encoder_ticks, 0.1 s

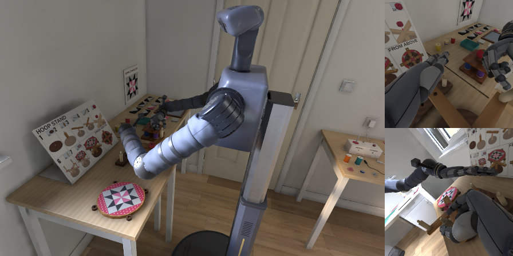R joints 31 42 -40 55 133 -93 -28, 441 -240 1019, -69 69 -21, 71 70 -1, 14, tips 15 27 124, 15 68 125, 7 43 70, -10 40 63, -22 40 55. L joints 42 6 -60 69 64 -42 21, 533 -154 974, -32 -56 -77, -86 50 0, 28, tips 56 -104 74, 26 -144 97, 4 -150 106, -18 -143 100, -40 -124 84. Torso joints 871. Base. Camera 23 831 1650, 19 -86 -48, -96 -26 8
2404,2524,1597,2673,3562,990,1735,14,15,27,124,15,68,125,7,43,70,-10,40,63,-22,40,55,2531,2119,1368,2828,2776,1575,2292,28,56,-104,74,26,-144,97,4,-150,106,-18,-143,100,-40,-124,84,871,0,0,2048

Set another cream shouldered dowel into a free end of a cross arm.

2406,2526,1598,2675,3562,989,1738,13,15,27,124,15,67,125,6,43,71,-10,40,65,-22,39,57,2531,2119,1368,2828,2776,1575,2292,28,56,-104,74,26,-144,97,4,-153,102,-18,-146,97,-40,-125,84,871,0,0,2048
